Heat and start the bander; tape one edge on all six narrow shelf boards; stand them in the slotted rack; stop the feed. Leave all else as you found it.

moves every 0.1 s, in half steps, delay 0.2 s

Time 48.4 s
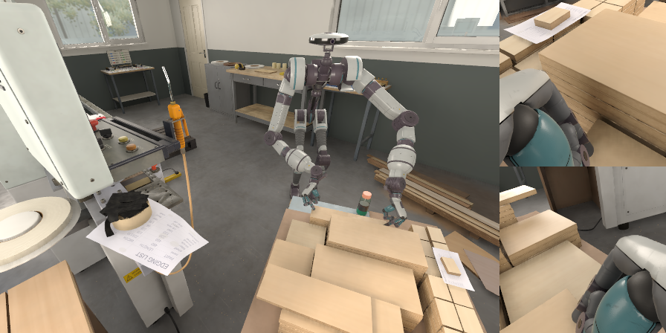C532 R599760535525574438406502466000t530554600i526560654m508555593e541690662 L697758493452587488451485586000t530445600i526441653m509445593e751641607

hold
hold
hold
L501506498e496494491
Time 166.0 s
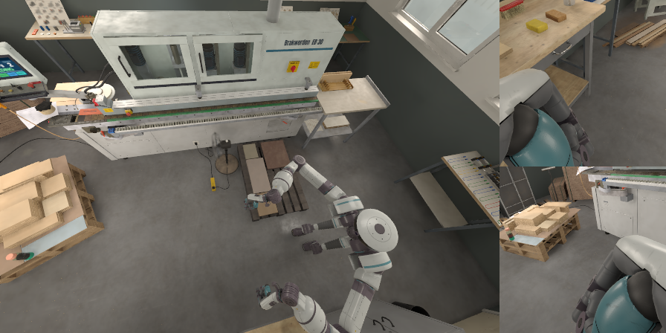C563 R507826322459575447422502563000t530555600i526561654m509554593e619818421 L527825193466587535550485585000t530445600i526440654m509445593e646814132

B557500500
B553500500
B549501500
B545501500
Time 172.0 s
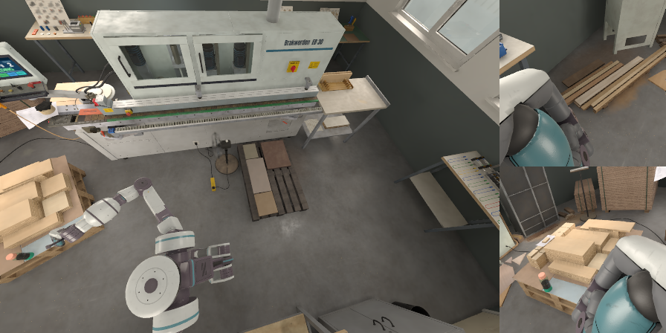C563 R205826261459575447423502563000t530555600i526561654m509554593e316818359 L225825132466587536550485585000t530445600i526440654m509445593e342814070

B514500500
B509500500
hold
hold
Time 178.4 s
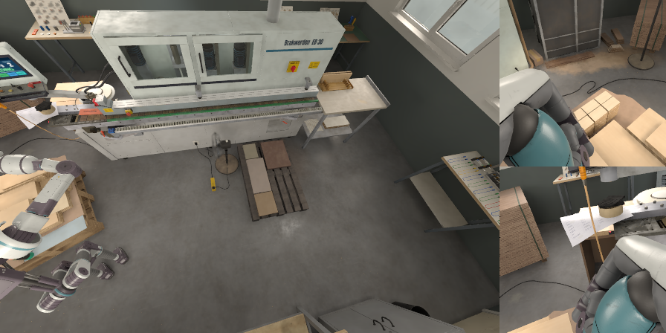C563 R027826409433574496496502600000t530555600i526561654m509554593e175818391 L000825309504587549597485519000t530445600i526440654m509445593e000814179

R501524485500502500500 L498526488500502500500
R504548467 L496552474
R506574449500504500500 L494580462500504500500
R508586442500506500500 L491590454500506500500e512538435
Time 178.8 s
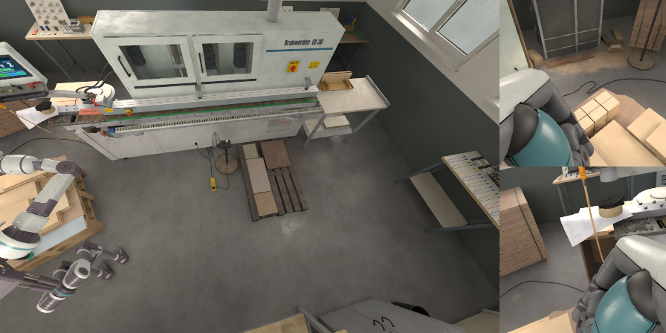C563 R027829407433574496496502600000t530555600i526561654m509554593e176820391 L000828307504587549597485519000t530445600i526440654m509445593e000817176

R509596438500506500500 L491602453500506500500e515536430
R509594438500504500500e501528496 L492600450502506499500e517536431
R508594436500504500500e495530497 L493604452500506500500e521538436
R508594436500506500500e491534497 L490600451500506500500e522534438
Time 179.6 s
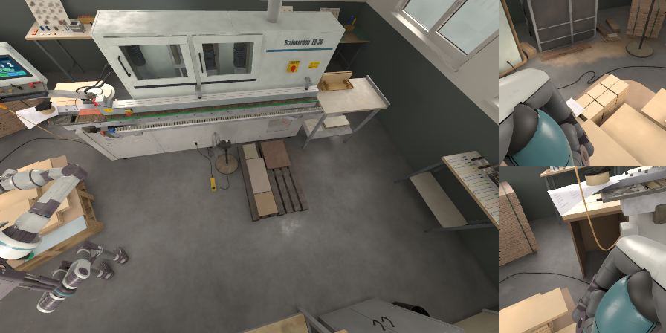C563 R031866382433574501504502600000t530555600i526561654m509554593e175834389 L000868288508587548598485511000t530445600i526440654m509445593e000831150

R509594438500506500500e475552489 L492602450502506499500e524522452
R508596436499506498500e475554487 L492602450500506500500e522522457
R509596438e472556484 L492602450500504500500e523520461
R509594438500506500500e471560482 L491600453500504500500e522518465
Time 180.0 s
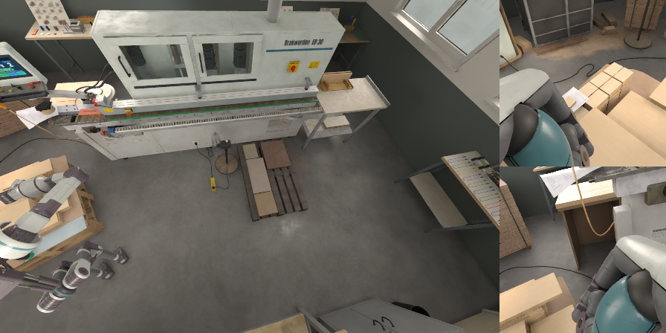C563 R032886370433574504507502600000t530555600i526561654m509554593e170845387 L000889278510587548599485507000t530445600i526440654m509445593e000836140

R509596438500506500500e472562478 L493602452500506500500e518518467
R508596436498506501500e469564477 L493600452500506500500e520518472
R508596436e470564474 L490602451500506500500e522518476
R508594436500504500500e471566470 L493602452500506500500e516520480
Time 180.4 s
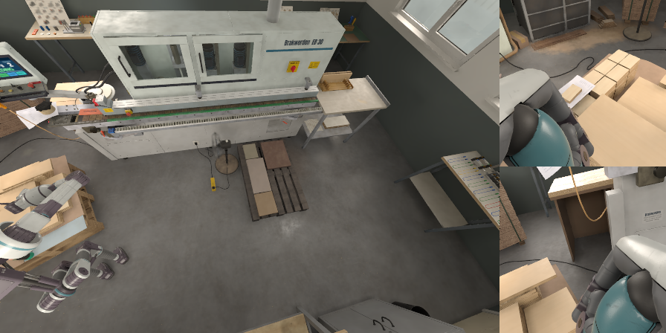C563 R034906357433574506511502599000t530555600i526561654m509554593e164857383 L000910268512587547599485503000t530445600i526440654m509445593e000840134

R509594438500506500500 L492600450502504499500e517520482
R509596438500506500500e487592447 L492600450500504500500e515522487
R508594436500506500500e509616425 L492602450501506502500e514524491
R510596436499506498500e522628408 L493602452501506502500e511526496
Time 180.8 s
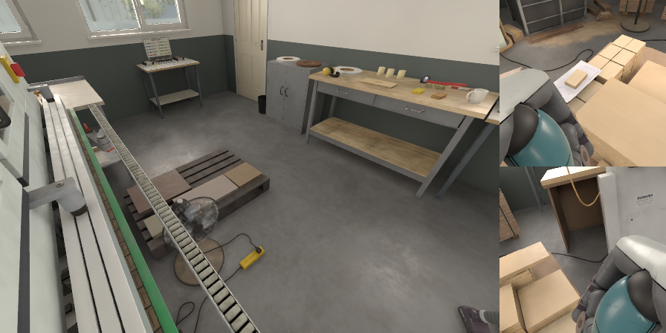C537 R788706191525574437406503466000t530555600i526561654m509554593e702653284 L912712143452587490454484587000t530445600i526440654m509445593e994625258

R550594538500506500500e573616570 L546598516500504500500
R550596538498506500500e575604570 L542592516500504500500
R550594538498506500500e570586562 L535574510500504500500
R546588537e567574555 L525556509500504500500
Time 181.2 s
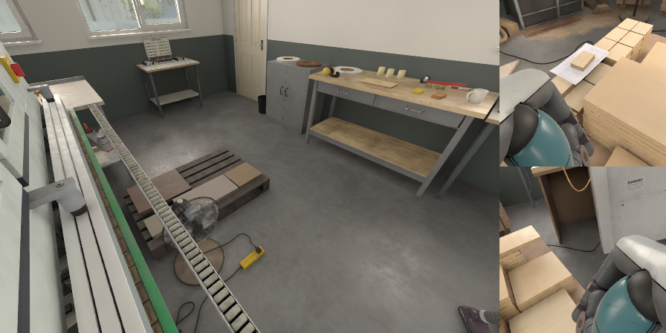C537 R799725199522575437405503470000t530555600i526561654m509554593e716677297 L921733146451587492457484589000t530445600i526440654m509445593e994630260

R537570529500504502500e558558549 L514528503
R527552521e545540535
R514526511498502500500
R506510503
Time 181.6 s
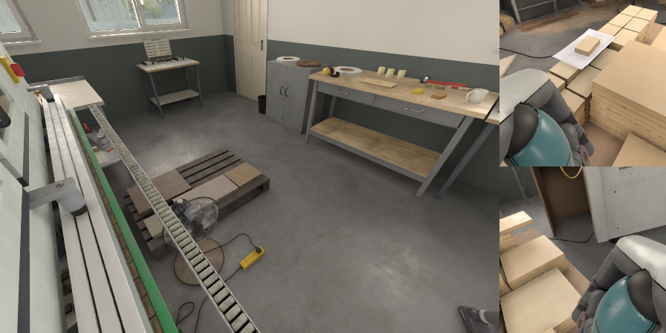C537 R808742206520575437404502473000t530555600i526561654m509554593e728689306 L926742147451587493460484590000t530445600i526440654m509445593e993632260

R500500500 L500500500
hold
hold
hold
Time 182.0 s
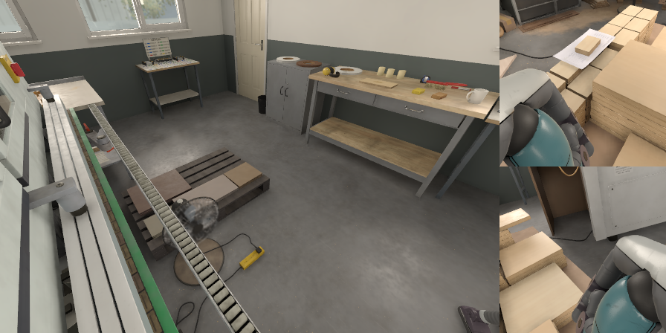C537 R809744207520574436404503473000t530555600i526561654m509554593e729690307 L926742147451587493459484590000t530445600i526440654m509445593e993632260

R495520485 L490520486500498500500
R489544470 L481542470
R484568454e513502482 L471568456
R481578448e517502475 L469580448
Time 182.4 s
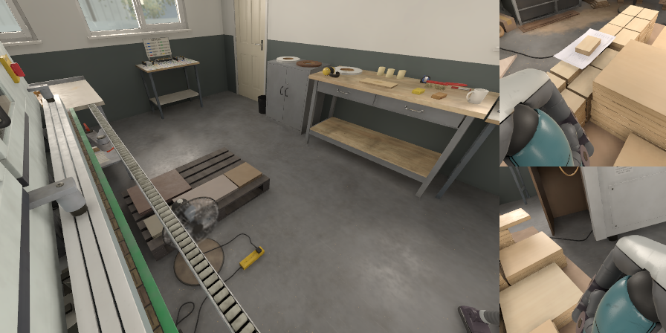C537 R808746205520574436404502473000t530555600i526561654m509554593e730690307 L925745146451587493459484590000t530445600i526441654m509445593e990636258

R478584443e530514489 L464586443498500500500
R477586445e542526504 L465586445
R483584450e543522496 L469584450
R485580459e547522498 L473582457
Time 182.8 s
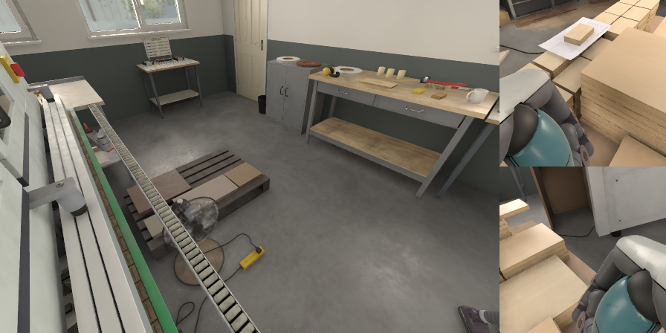C537 R804763194520574436404502473000t530555600i526561654m509554593e737693304 L918761135451587493459484590000t530445600i526440654m509445593e975647247

R491572470e550526507 L479574470
R499566486 L485564483
R501554492 L491556494
R505546495e537516507 L490546498
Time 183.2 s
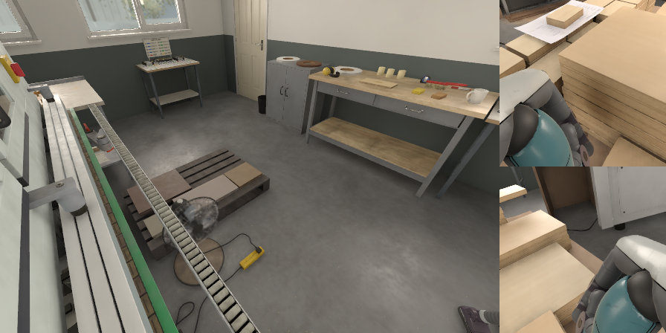C537 R802781186520574436404503473000t530555600i526561654m509554593e746698304 L913779127451587493459484590000t530445600i526441654m509445593e959656239

R515530495e544520514 L485530505
R524510492 L478512510
R526498491 L477502514
R525498494 L479500514i500502499
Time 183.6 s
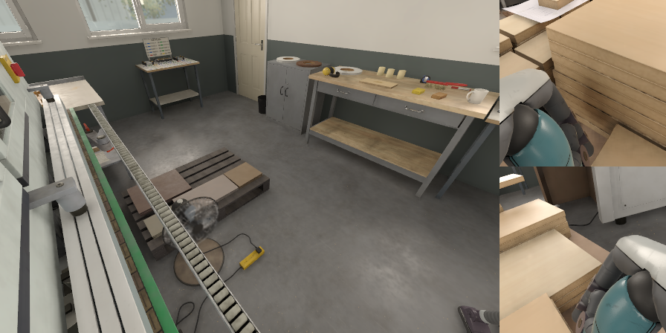C537 R804787184520574436404503473000t530555600i526561654m509554593e754701305 L910785128451587492459485590000t530445600i526440654m509445593e953661239

R527500495i500497499 L477502514i500502499
R530502493 L475504516i500503499
R530502493i501494498 L470506517i501507498
R530502491i501491498 L471508515i502511497
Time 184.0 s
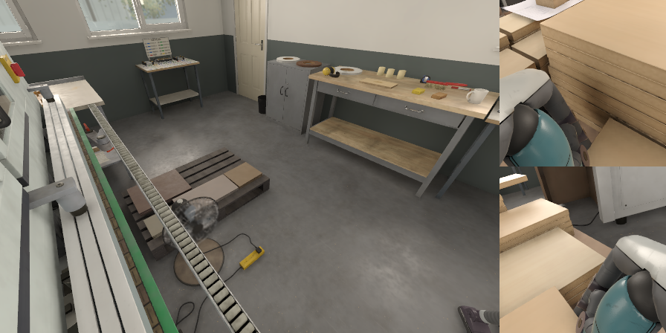C537 R807787184519574436404502474000t530555600i524568656m509554593e757702305 L908784130452587491458485589000t530445600i524431656m509445593e956663243

Ri502487497 L472508511i502515496
Ri503482496 Li503518496
Ri503480495 Li503520495
R520502491i504478494 Li504522494
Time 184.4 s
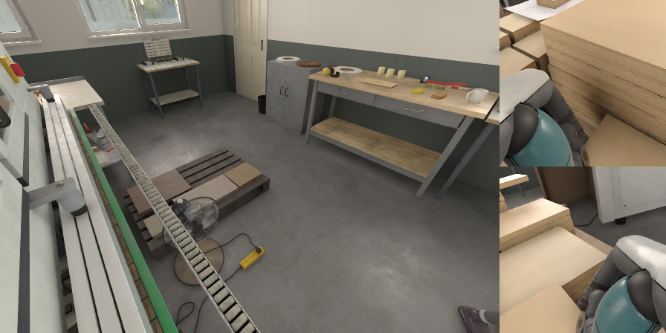C537 R809787184518575436403501475000t530555600i523575657m509554593e758702304 L907784131452587491457486589000t530445600i523424658m509445593e956664244

R520500491i504477493 L474506509i504522494
R519484495i504476493 L476490510i504524493
R520462500i504474492e486496499 L479470513i504526492
R522432502i505473491e475492504 L481440515i505528491e546464506
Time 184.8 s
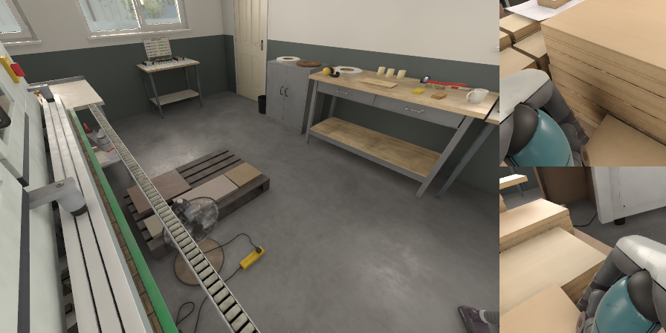C537 R808787184518575436403501475000t530555600i524573657m509554593e758702305 L908784131453588491457486589000t530445600i523425657m509445593e957664245

R524408504i505473491e473492505 L482414519i505528491
R526392505i505472490e470490507 L480396519i505530490
R524384500i501468487e471490501 L474390518i504532489
R512382492498494498500e464484496 L458390517i504532488
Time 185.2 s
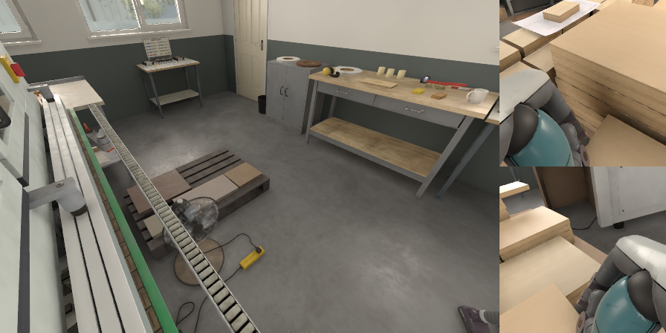C537 R809773186518575436403502475000t530555600i530568656m509554593e751700307 L910771133453588490456486589000t530445600i526427657m509445593e969655248

R496390489498492498500i506472488e456480494 L445398521501502504500i504532488
R483414483498490498500i505472488e452478493 L433422522501500506500i506531488
R475444481498490498500i506472487e454478494 L427450523503500507500i506531488
R471460479499488496500e454476496 L423468523503500507500i506532487
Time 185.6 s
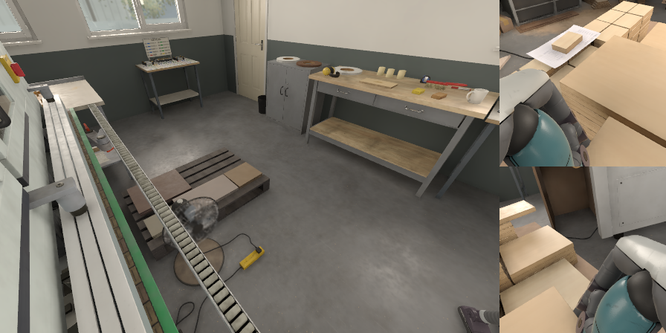C537 R805751186518575437404501474000t530555600i525564655m509554593e741696308 L908749134454588489454487588000t530445600i524431656m509445593e978646250

R467462478499488496500i506472487e452472497 L419468522501500504500
R450454475498486498500i506470486e438462497 L403464529501498504500i506532487
R434450472498484498500i507469485e425452499 L389458531501494506500i506533486
R440456471497484495500e433454500 L391462529501494506500
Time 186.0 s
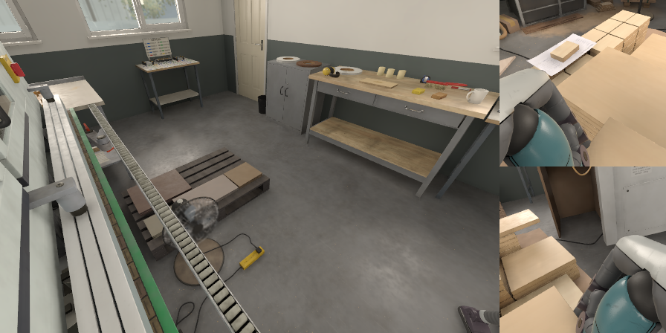C537 R794744184522575438405502469000t530555600i525564655m509554593e729690309 L899741137454588487450486586000t530445600i525433656m509445593e978646250

R462466477497488495500i507469485e453464500 L408472524501498504500i507534485
R495480485i507469484 L434486518
Ri507468484 Li507534485
Li507535484
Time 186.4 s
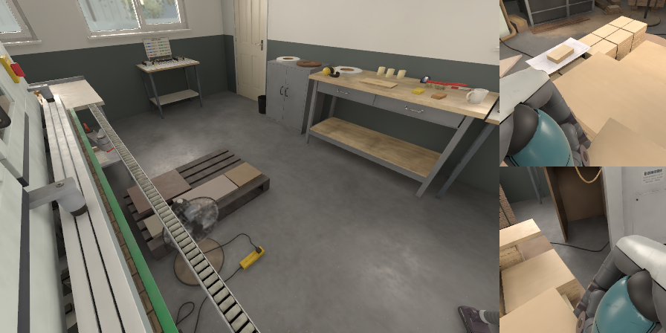C537 R778737180525575439407501463000t530555600i525562654m509554593e717681310 L886734140455588484445486582000t530445600i525434655m509445593e975648248

hold
R530496493499494496500i507468483
Ri507467483 Li507534484
hold
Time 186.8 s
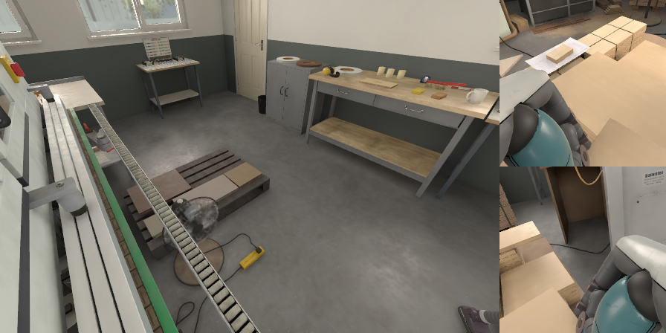C537 R777736180526575439407501463000t530555600i525562654m509554593e716681310 L886734140455588484445486582000t530445600i525435655m509445593e975648248

Li507535483 B501498499
Ri508467482 B504495495
Ri508466482 Li507535482 B507491491
Li508536482 B511487486
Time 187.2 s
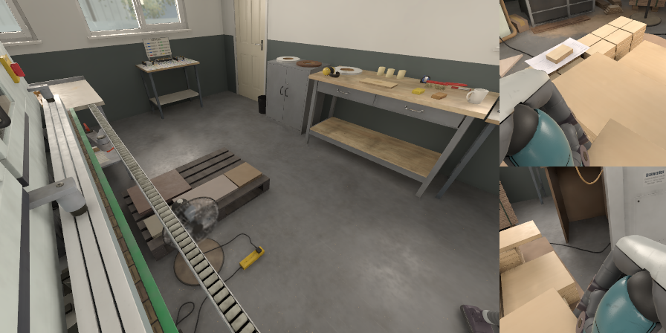C537 R777736180526575439407502463000t530555600i525561654m509554593e715681311 L886734140455588484445486582000t530445600i525436655m509445593e974648247

L457500513i508536481 B514482482
B517478478
B520474475
Li508536481 B523471472
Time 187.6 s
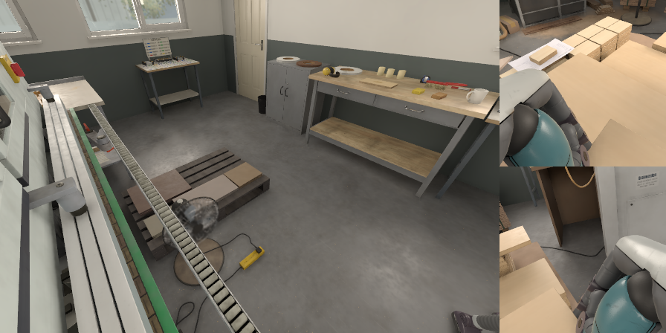C537 R763736179523575438406501467000t530555600i525561654m509554593e706681313 L870734135454588486449486585000t530445600i525437655m509445593e961648237

B525468469
B526466466
Ri508466481 B528463463
Li508537480 B529461462
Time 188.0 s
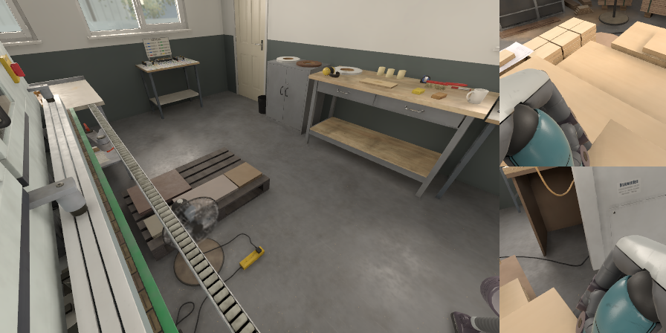C537 R731736180517575436403502476000t530555600i525561654m509554593e689681318 L834734125453588491457486589000t530445600i525437655m509445593e937648219

B531460461
B531459460
B532458459
B531458459
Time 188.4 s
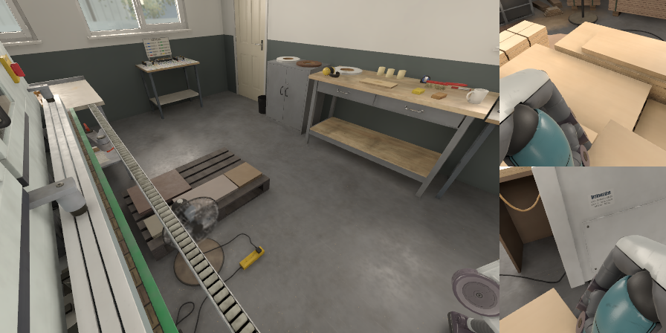C537 R699736183511575435401502485000t530555600i526560654m509554593e669681326 L796734119453588496466486593000t530445600i525437655m509445593e903648200

B531459460
Ri507467482 B530461461
B529462462
Ri507467482 B528464464
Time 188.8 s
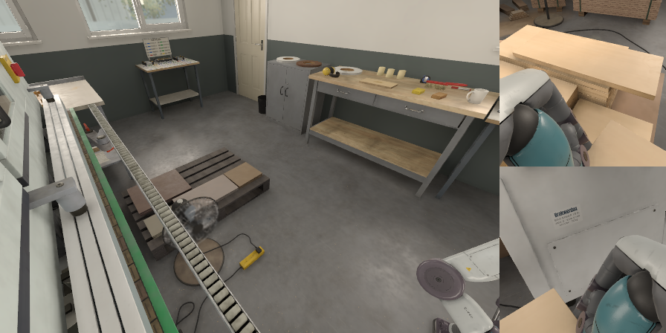C537 R662736192503575434400502497000t530555600i526560654m509554593e648681337 L750734116453588501477486596000t530445600i525437655m509445593e867648185

B526466467
B524469470
B521472472
B519476475
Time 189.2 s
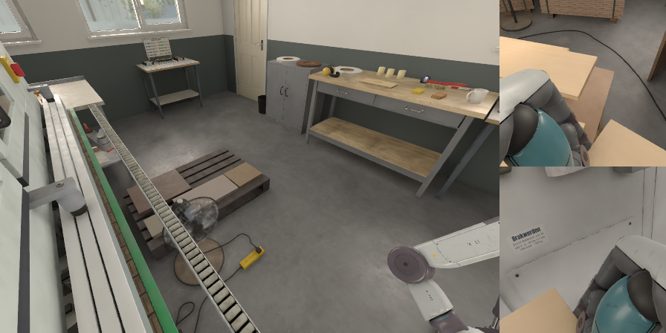C537 R631736202497575434400502507000t530555600i526561654m509554593e632681348 L711734118453588506487486598000t530445600i525437655m509445593e835648175

B516480479
B513484484
B510487488
B507492492
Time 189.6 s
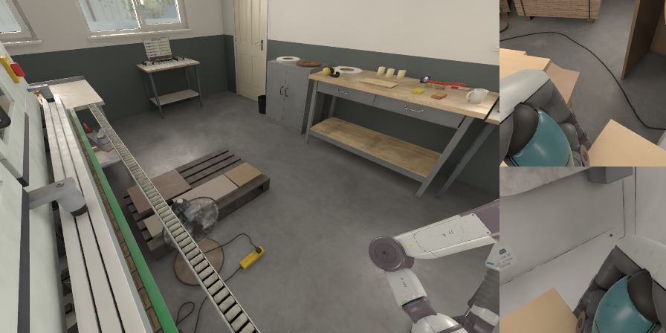C537 R611736211492575434401502514000t530555600i526561654m509554593e623681356 L685734122454588509494486599000t530445600i525437655m509445593e815648171

B503496496
hold
hold
hold
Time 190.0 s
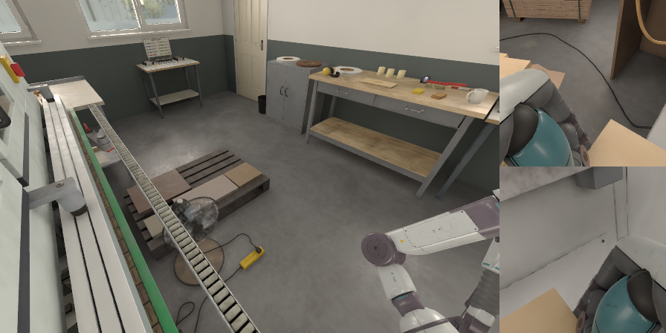C537 R605736214491575435401502516000t530555600i526561654m509554593e621681358 L677734123454588510495486599000t530445600i525437655m509445593e810648170

hold
hold
hold
hold
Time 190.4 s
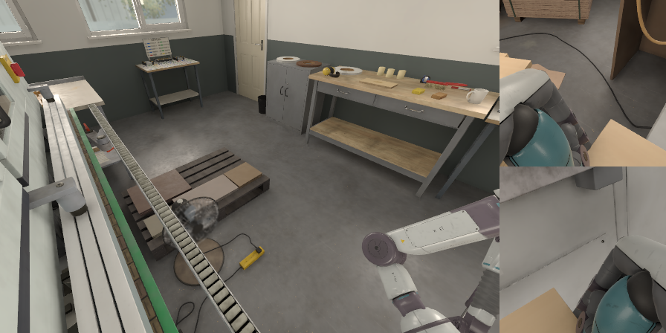C537 R605736214491575435401502516000t530555600i526561654m509554593e621681358 L678734123453588510495486599000t530445600i525437655m509445593e810648170

R525468476498498500500 L470474531503508505500
R523440476498500498500 L470444529503512505500
R523408474496500497500e486492477 L469410527
R523396476e478484478 L470398531
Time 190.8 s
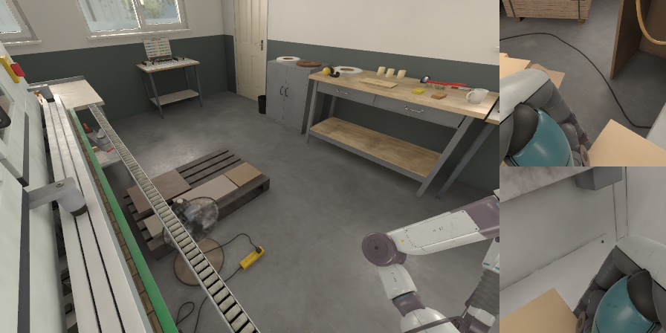C537 R605733214490575435401501517000t530555600i525561654m509554593e621681357 L677731123453588510496486599000t530445600i525437655m509445593e811646169

R521384475e474482475 L468388529
R521386475e476484473 L470390529
R521384473e475484467 L470388529i508537479
R521384475e476482463 L470388529
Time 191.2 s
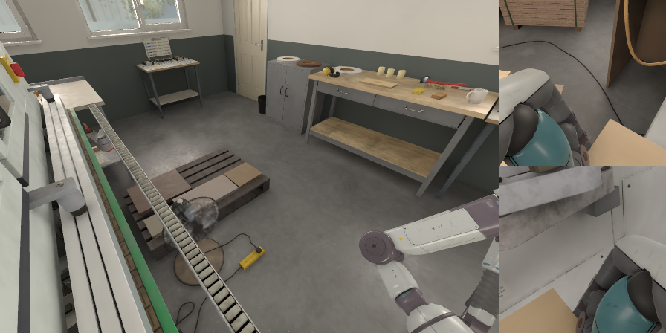C537 R605712214489575435402502519000t530555600i525561654m509554593e615676356 L677710123453588511498487599000t530445600i525437655m509445593e814637166

R521384475i508465481e477482461 L470388531
R521384475e477482457 L470386529i508537480
R520384477e476482451 L470386529i508537481
R518386477e477482447 L470388529i508537481
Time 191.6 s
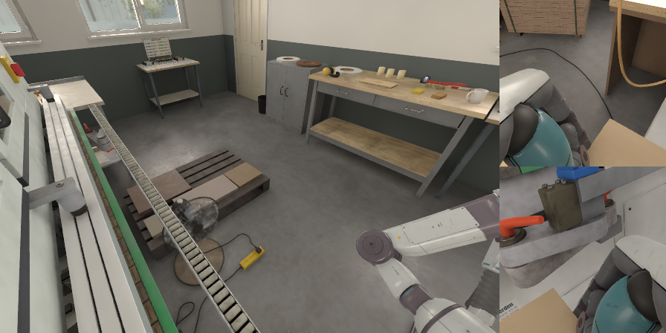C537 R604689213489575435402502519000t530555600i525561654m509554593e609671351 L676687122453588511498487599000t530445600i525435655m509445593e816628163

R517386475e476480443 L470388529
R517386473e477476439 L471388527504506503500
R514386470498492500500e475472435 L471388525504504503500
R504390464498490500500e476468433 L465390522
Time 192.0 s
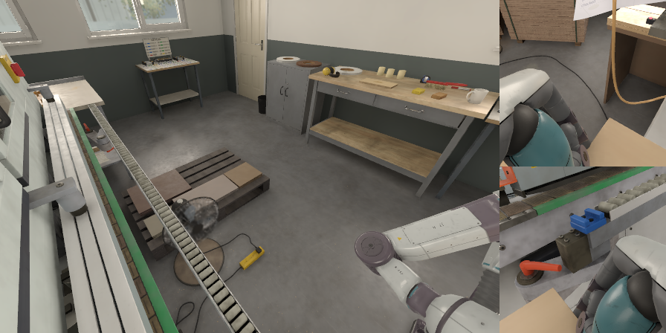C537 R604666212489575435402502519000t530555600i525562654m509554593e604665343 L676664122453588511498486599000t530445600i525434656m509445593e815620160

R486404453498490498500e476468433 L449406511504504503500
R467424437e479468435 L428426495
R447460423498492498500i508465480e486476443 L404462479
R436490415e492484452 L390490468
